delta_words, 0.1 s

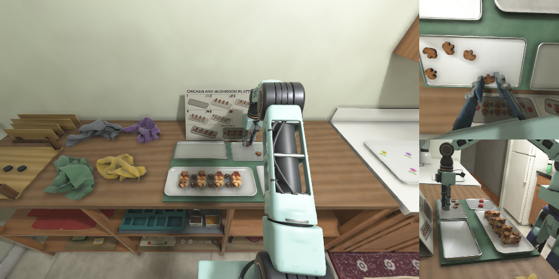R 213 637 659, 0 100 0, -96 0 -29, 30. Base. Camera 1568, 0 68 73, 100 0 0

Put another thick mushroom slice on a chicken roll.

R left 11 up 36 near 11 cw 1 close 1 B500500500
